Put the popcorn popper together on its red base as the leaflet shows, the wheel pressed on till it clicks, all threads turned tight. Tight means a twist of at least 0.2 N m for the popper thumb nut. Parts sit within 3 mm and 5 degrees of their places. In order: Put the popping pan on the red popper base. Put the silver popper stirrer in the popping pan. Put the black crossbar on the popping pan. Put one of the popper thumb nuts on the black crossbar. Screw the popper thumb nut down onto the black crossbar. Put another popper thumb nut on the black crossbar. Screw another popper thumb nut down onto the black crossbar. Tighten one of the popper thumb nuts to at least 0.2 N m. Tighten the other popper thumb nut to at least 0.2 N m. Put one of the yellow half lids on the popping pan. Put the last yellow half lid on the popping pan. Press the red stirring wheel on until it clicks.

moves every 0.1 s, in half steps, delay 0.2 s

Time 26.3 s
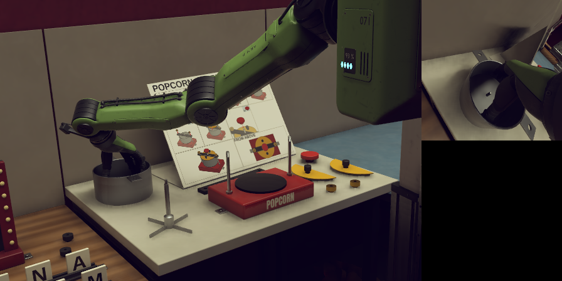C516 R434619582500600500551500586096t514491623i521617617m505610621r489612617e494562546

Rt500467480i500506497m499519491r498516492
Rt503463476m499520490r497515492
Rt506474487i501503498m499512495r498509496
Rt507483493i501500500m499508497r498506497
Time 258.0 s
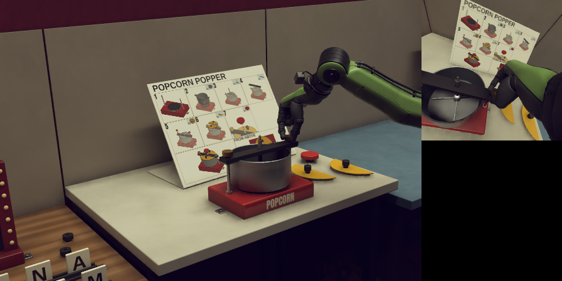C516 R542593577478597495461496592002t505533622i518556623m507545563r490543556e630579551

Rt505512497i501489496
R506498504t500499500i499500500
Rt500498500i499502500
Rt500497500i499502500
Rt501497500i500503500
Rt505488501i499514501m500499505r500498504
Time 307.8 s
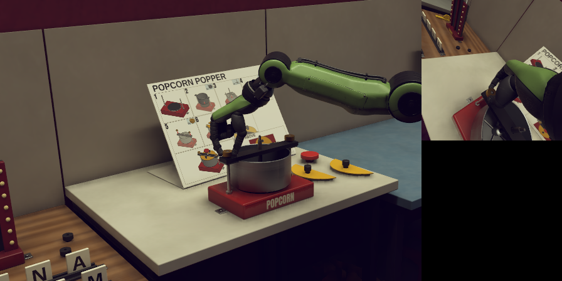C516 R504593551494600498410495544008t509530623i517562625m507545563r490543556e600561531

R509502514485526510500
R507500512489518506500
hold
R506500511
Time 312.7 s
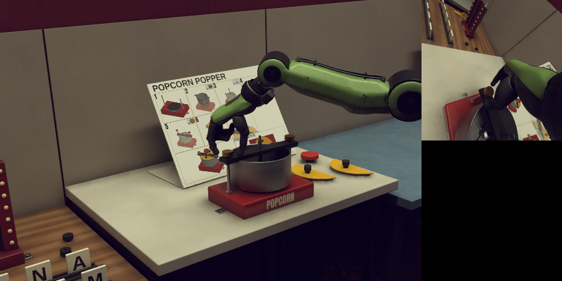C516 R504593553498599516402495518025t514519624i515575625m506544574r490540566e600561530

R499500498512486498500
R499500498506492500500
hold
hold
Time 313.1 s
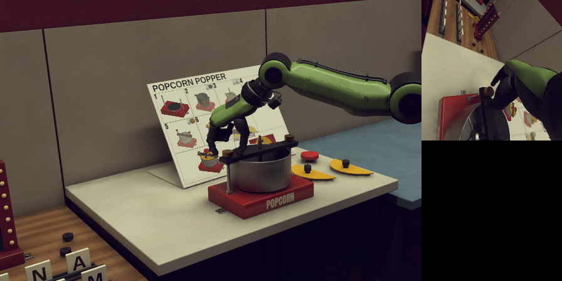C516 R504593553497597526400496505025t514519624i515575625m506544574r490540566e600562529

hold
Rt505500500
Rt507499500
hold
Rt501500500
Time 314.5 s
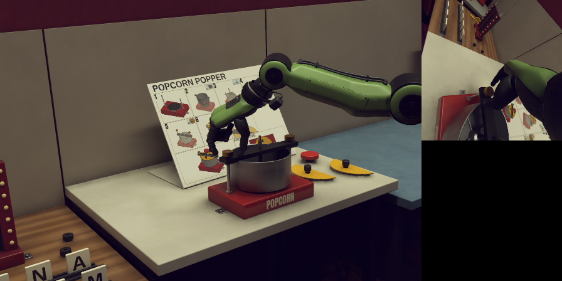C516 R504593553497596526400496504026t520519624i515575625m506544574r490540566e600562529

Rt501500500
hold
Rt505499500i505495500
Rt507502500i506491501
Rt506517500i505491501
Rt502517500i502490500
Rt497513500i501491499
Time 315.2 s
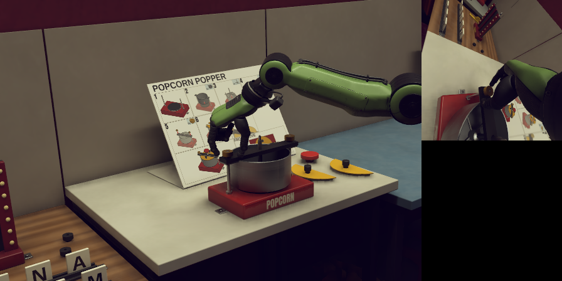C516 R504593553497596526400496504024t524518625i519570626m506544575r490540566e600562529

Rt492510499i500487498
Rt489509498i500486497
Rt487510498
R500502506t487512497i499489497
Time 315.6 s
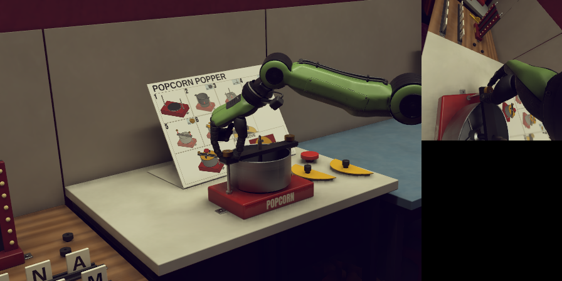C516 R504593552497597526400496504012t527527626i522565627m506544575r490540566e600562529

Rt487513497
R502500510500500500500
hold
Rt489513497
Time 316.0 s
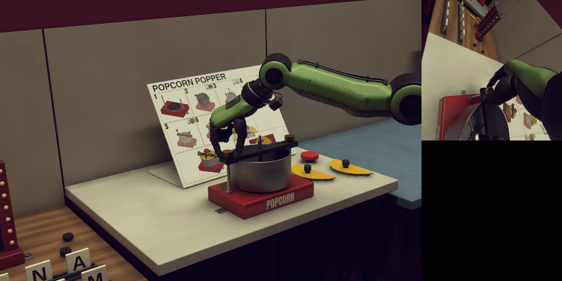C516 R504593552497597526400496505012t524527626i522563627m506544575r490540566e600562529

Rt493510498i499492498
R500500506t497503499i500497499
R501500502t500499500i500501500
R500500500t499497500i500502500
R500502500502498499500t499496500i500503500
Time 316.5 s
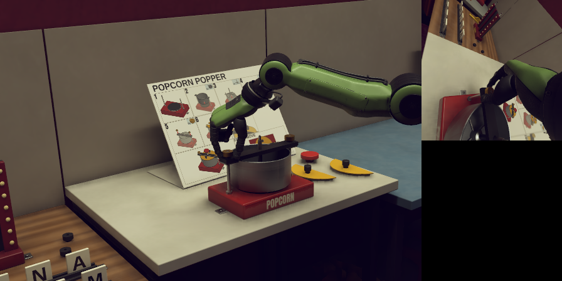C516 R504593552497597525400496505012t525527626i522564627m506544575r490540566e600562529

R499502498t499495500i500503500
Rt495491499i498510499
Rt491493498i496507498
Rt492498499i496504499
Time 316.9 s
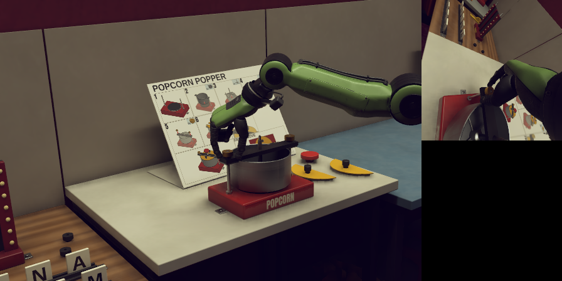C516 R504593552497597526400496504019t524522626i522568627m506544575r490540566e600562529

Rt496503499i496500499
Rt498504500i497499500
hold
Ri499499500
Rt499504500i499496500
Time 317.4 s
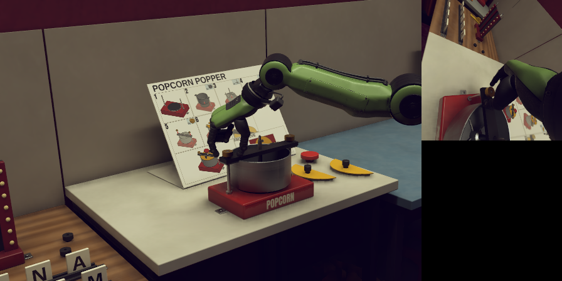C516 R504593552497597526400496504024t515520624i516573626m506544575r490540566e600562529

Rt500505500i500494500
Rt500505500i500494500
Rt500505500i500494500
Rt500506500i500494500
Rt500506500i500499500
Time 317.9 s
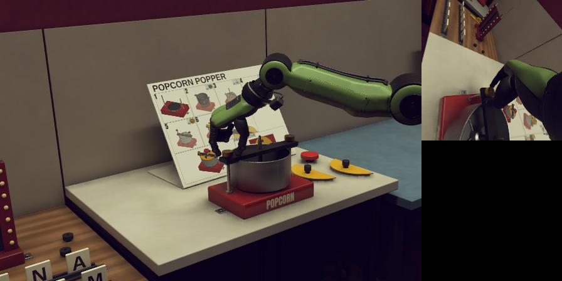C516 R504593552497597526400496504017t515524625i515567626m506544575r490540566e600562529

Rt500507499
Rt500507499
R499502503t500502499i500496499
R498502501t501506499i501491498m500500499r500500499
Rt501511497i502486496m500500497r500500497
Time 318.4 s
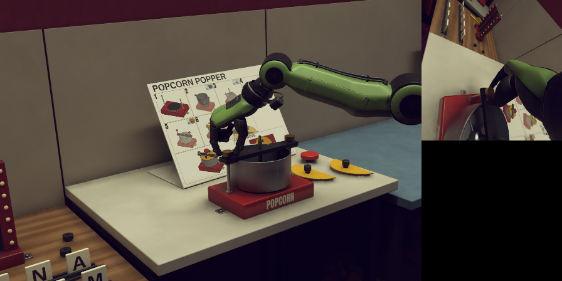C516 R504593552497597526400496504012t515529625i515567626m506544575r490540566e600562529

Rt501515496i502484496
Rm500500497r500500497
Ri502486496m500500497r500500497
Rm500500497
Rm500500497r500501497
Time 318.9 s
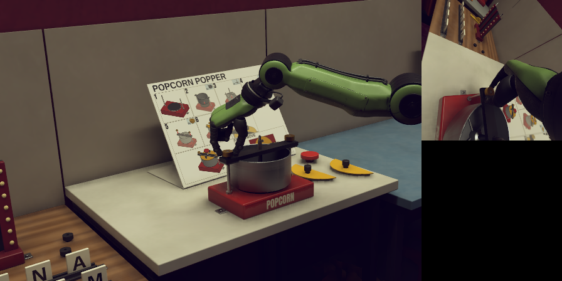C516 R504593552497597526400496504010t515529625i515564626m506544571r490540562e600562529

hold
Rt502519494i502482493m500500497r500501497
Rt504532487i505469486m500500497r500501498
Rt506544477i509458476m500500497
Rm500500497r500501499
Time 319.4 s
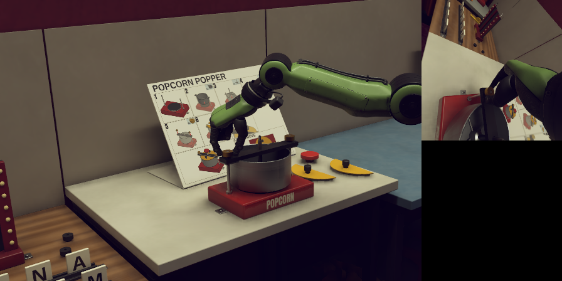C516 R504593552497597526400496504010t515529624i515564625m507544567r490541558e600562529

Ri509458475r500501499
Rt509539479m500501499r500501499
Rm500501499
Rt513538480
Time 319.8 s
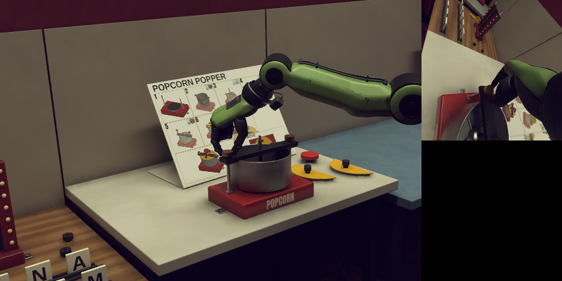C516 R504593553497597526400496504004t512534623i515562625m507545563r490543556e600562529

Rt515538480
Rt517538479
Rt516538479
hold
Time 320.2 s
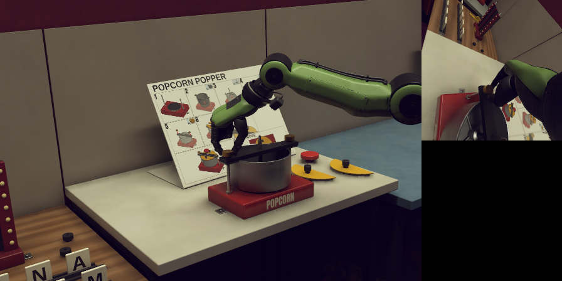C516 R505593554497596526400496504005t515534623i515562625m507545563r490543556e600562529

hold
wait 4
R497498486t506521492i504477491
R496498489t500501500i500499500
Rt500499500i500502500
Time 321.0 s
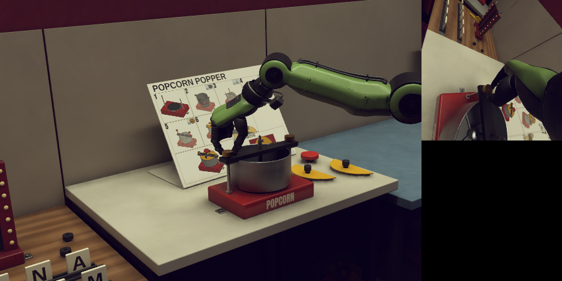C516 R505593554497596526400496504005t518534623i515562625m507545563r490543556e600561529

Rt501498500i500503500
R498498494t503499499i500503499
R500498500t503493500i500507500m500500502r500499502
Rt502492500i500509500m500498507r500498506
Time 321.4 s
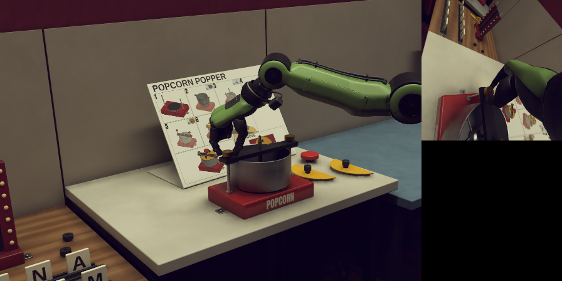C516 R504593552497596526400496504012t515528624i515565625m507545563r490543556e600561529

Rt500492500i500505501m500498507r500497507
Rt499495500m500499507r500499506
Rt499499500i500499500m500500505r500500504
Rt499502500r500500502
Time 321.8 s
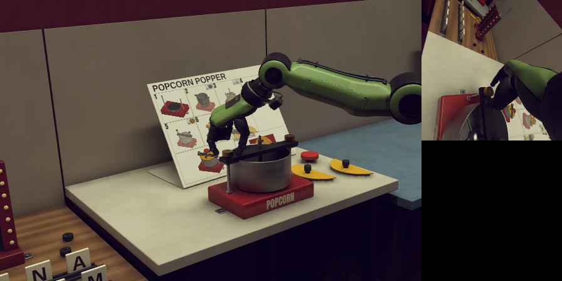C516 R504593553497596526400496504023t517520624i515573625m507543569r490540563e600562529

R500500496507492502500t499502500r500500501
R502500493515482501500m499500501
R501502491517478500500r500500501
R501502491515482501500m500500501
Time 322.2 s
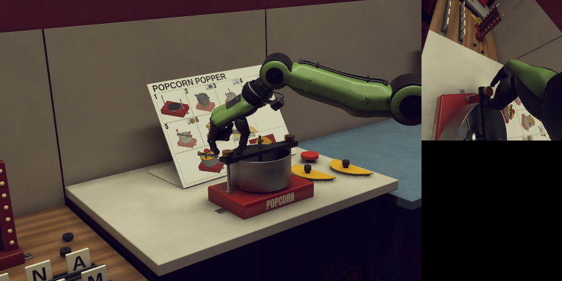C516 R504593552495595531400496498022t515521624i515572625m506543573r490541565e601563529

R499502492509490501500
hold
hold
hold
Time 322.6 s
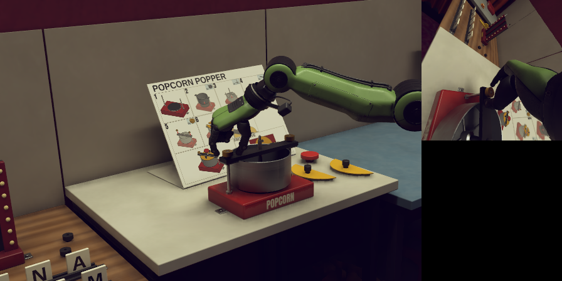C516 R504593551492593537401495489022t515521624i515572625m506543574r490540566e602565528

Rt500503500i500497500
R500500500500500500500t500504500i500496500
Rt500504500i500496500
Rt500504500i500496500
Rt500503500i500496500
Rt500503500i500496500
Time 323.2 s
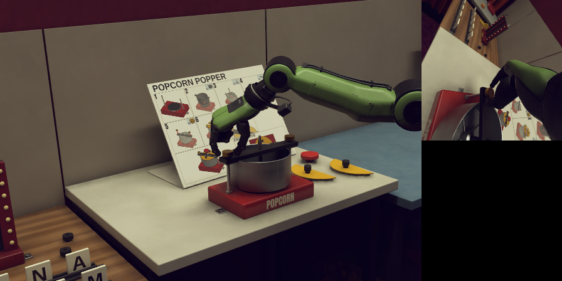C516 R504593551492593537401495489015t515525624i515568625m507543574r490540566e602565528

Rt500504500i500496500
Rt500499500i500495500
Rt500502499i500497499
Rt501508498i501492497m500500498r500500498
Rt501513497i502489496m500500497r500500497
Rm500500497
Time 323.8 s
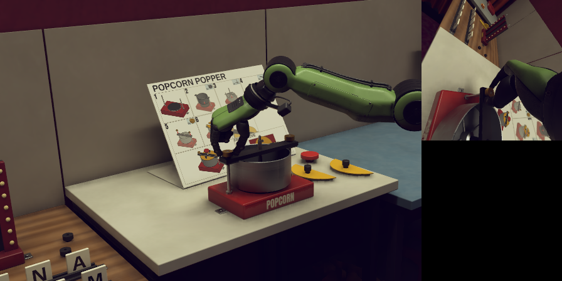C516 R504593551492593537401495489011t515527624i515564625m507543574r490540566e602565528

Rt501512497i501489497m500500497r500500497
Ri501489497m500500497r500500497
Rm500500497
Rm500500497r500501497
hold
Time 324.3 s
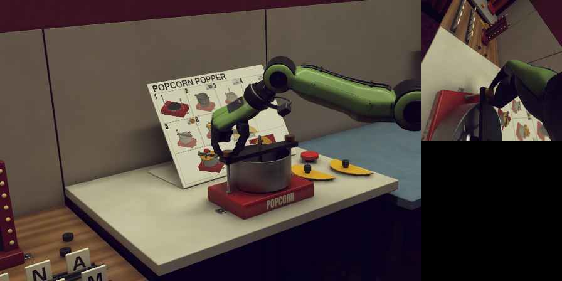C516 R504593551492593537401496489010t515528624i515563625m507544569r490541561e602565528

Rt502516495i502485495m500500497r500501497
Rt504529489i505472488r500501498
Rt506541480i508461478m500501498
Rt506541479i508461477m500501498r500501499
Rt507542478i508460477r500501499
Rt507542478
Rr500500499
R500498500498502501500
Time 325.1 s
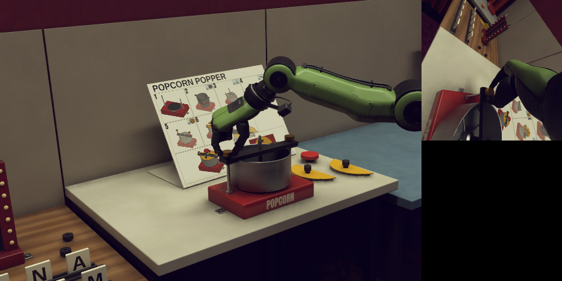C516 R504593551492593537401495489009t514530624i516562625m507545564r490543556e602565528

R501498502491510499500
R499498503485516499500
R500496504482522498500
R500496504483522500500
R500498504489514500500t511542478m500501499
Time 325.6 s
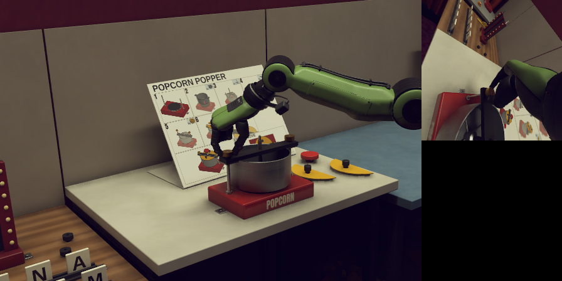C516 R504593551495595531400495497008t512530624i516562625m507545563r490543556e601563528

hold
hold
hold
Rt513543477i508461477
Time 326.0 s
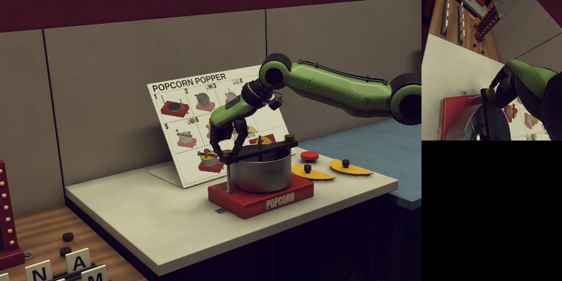C516 R504593551497597525400496505009t510530623i516562625m507546563r490543556e600562529

R501498504496506500500
R500498504488516502500
R500498506482524503500
R500498506482526503500t515543477i508461478
R500498506485520501500
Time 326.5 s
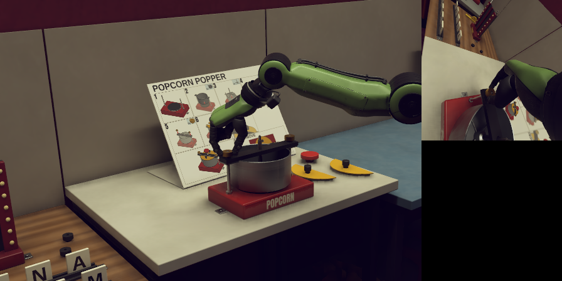C516 R504593551498598519401495512009t509530623i516562625m507546563r490543556e600561529

R502498506492512501500
hold
hold
R506500515t499533481i508462477
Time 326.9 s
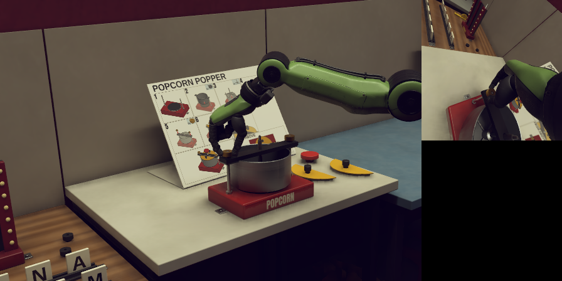C516 R504593550498599511403496524006t517532623i516561624m507546563r490543556e599560529

R514500508t495504499i503484493
R515498494502496499500t496485507i499506502
R511498489t496484507i499507502
R506500493t497484506i500506501
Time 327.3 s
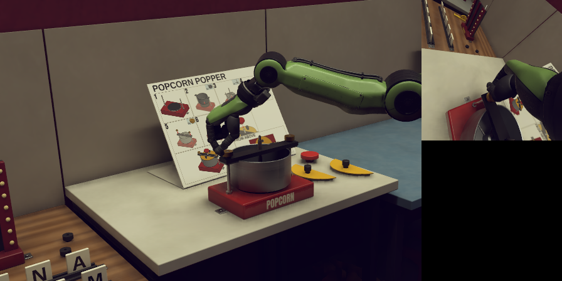C516 R502593550498599511403495524000t527557614i517553623m507546562r490543556e598559529

R503502497499500498500t499490503i500503500
R499504496499498498500t498486503i500508500m500500502r500499502
Rt495482503i499515500m500498506r500499505
Rt494484503i499513501m500498507r500499505
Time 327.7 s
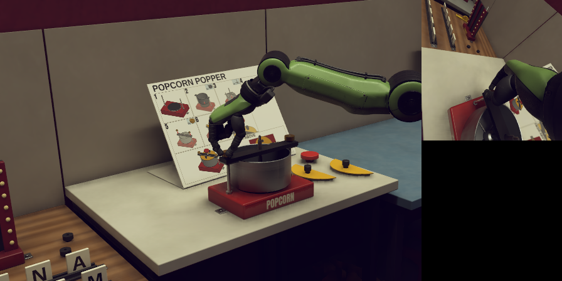C516 R503593549498599511403496522002t523537621i516563624m507546563r490543556e599560528

Rt494490502i499506501m499499508r500499506
Rt496495501r500499505
R500500500500500500500m500500504r500499504
Rm500500502
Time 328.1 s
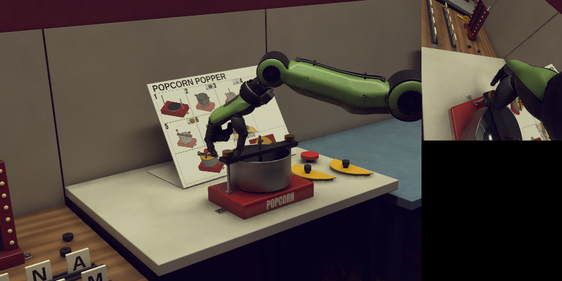C516 R503593549498599511403496522023t517521624i515575625m506543571r490541563e599560528

Rt499499500
Rr500500501
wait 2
R503500501506494500500t500503500i500496500
R504502505512486498500t501512498i501487498m500500498r500500498
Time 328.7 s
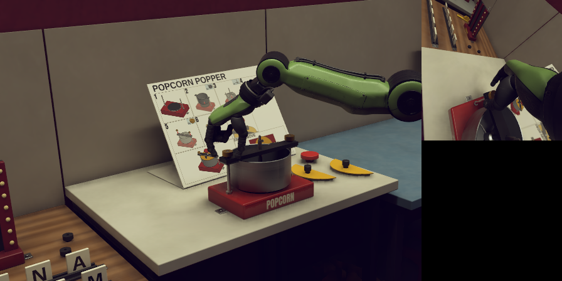C516 R503593549498599511402496522024t515519624i515574625m506543574r490540566e599560528

R504502509514484497500t500505500i500495499m500501500r500500499
R504502509514486497500t500498500i500503500m500500501r500500501
R502500506508490499500t499494501i499507501r500500501
hold
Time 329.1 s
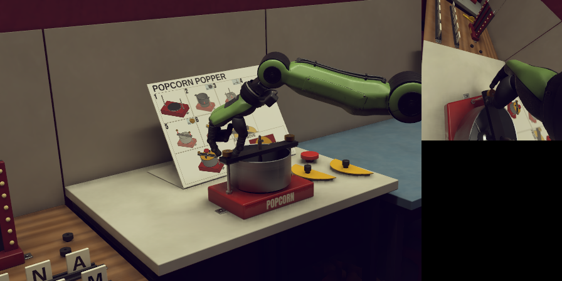C516 R504593550498598518401496513014t516526623i516567624m506544573r490540565e599561528

hold
R500500500500500500500
Rt500505500i500496500
Ri500495500
Ri500495500
Rt500504500i500495500
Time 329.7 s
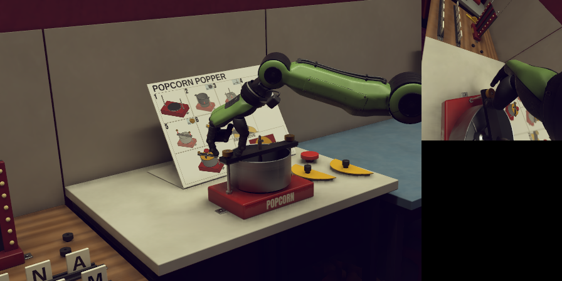C516 R504593551498598521401496510018t515524624i515571625m506543574r490540566e600561529

Ri500495500
Rt500504500i500495500
Rt500499500i500495500
Rt500503499i500497499
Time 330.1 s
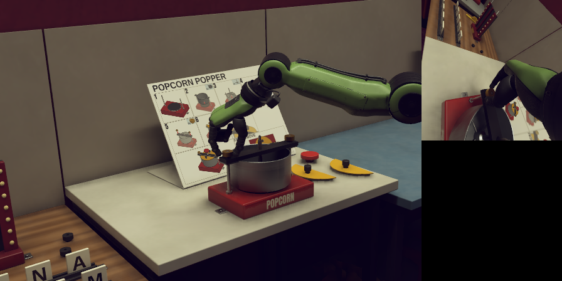C516 R504593551498598521401496510012t515527624i515565626m506543574r490540566e600561529

Rt501507498i501493498m500500498r500500498
Rt501512497i502490496m500500497r500500497
Rt501512497i502490497m500500497r500500497
Rt500512497i501489497m500500497r500500497
Rm500500497r500500497
Rm500500497r500500497
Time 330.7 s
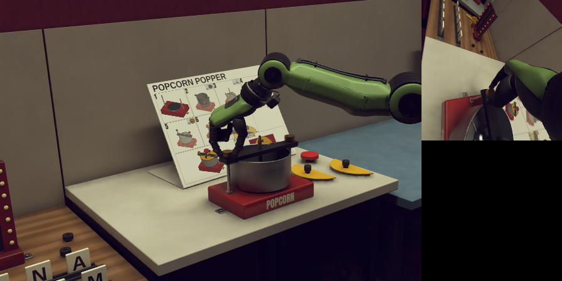C516 R504593551498598521401496510009t515529624i516563625m506544571r490540563e600561529

Rt501512497i502488496m500500497r500501497
Rt501513497m500500497r500501497
Rm500500497r500501497
Rm500500497
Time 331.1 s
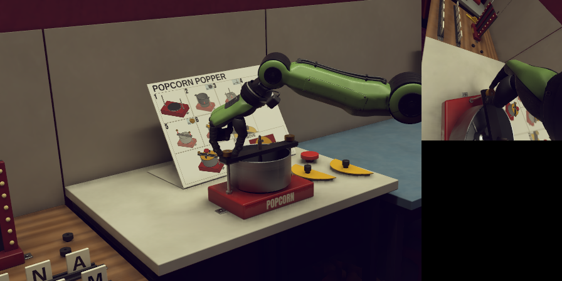C516 R504593551498598521401496510009t515529624i515562625m506544568r490541559e600561529

hold
R501500502m500501498r500501499
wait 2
Rt502523492i503478491m500500501r500500501
Rt504537483i507465482
Rt505542478i508461477
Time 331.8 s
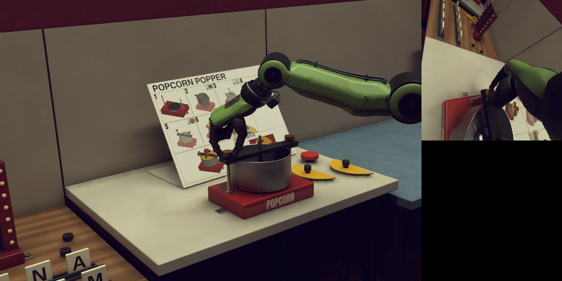C516 R504593551498598521401496510009t515529624i515562625m507545563r490543556e600561529

R501498504t506542478i509460477m500500499r500500499
Rt504541478
Rt504540479
Rr500501500
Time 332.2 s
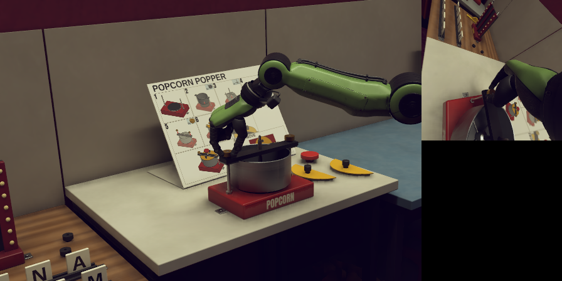C516 R504593550498598521401496510005t517532623i516560625m507545563r490543556e600561528

R502498512500502500500
R502498516
R503498518500504500500
R503498520
R501500521
hold
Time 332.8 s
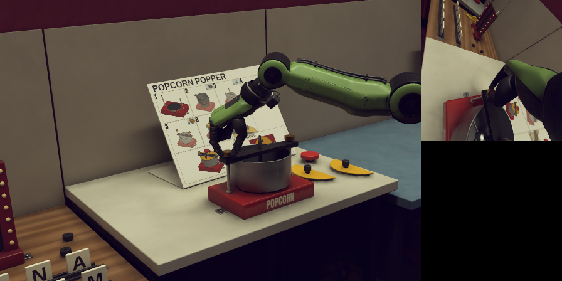C516 R504593550498598521401496511005t517532623i516560625m507545563r490544556e599561529

hold
R504500522
R505500524501504502500
R503500526
R504500528
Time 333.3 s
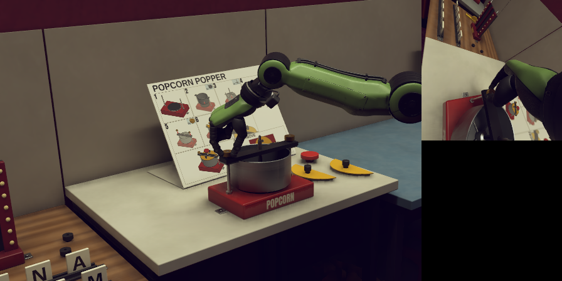C516 R504593550498598521401496511005t518532623i516560625m507545563r490544556e599561529

hold
hold
R504500528496510500500
R505500530490518502500
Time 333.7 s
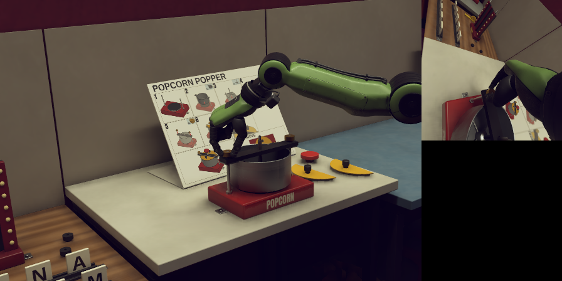C516 R504593551498598521401496512006t518532624i517560625m507545563r490544556e600561529

R506500532486522503500
R506500532489522504500
R505500530493514503500
hold
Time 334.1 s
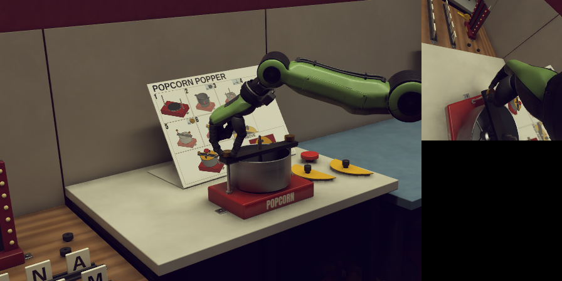C516 R504593551499599512403496523006t517532624i517560625m507545563r490544556e599560530

hold
R508500533494512502500
R510500537491520504500
R510500537493516503500
